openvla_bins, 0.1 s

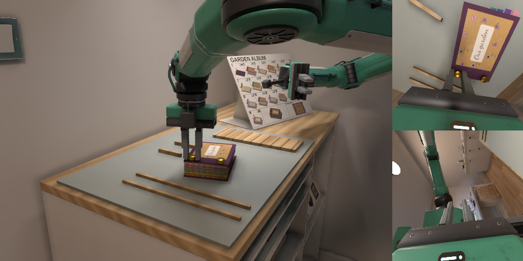R 314 -125 866, -4 29 -96, 0 96 29, 22. L -10 57 745, 0 96 28, 98 5 -20, 18. Base. Camera 335, 0 -96 -29

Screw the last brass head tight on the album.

128 128 128 128 128 128 50 128 128 128 128 131 129 28 128 128 128
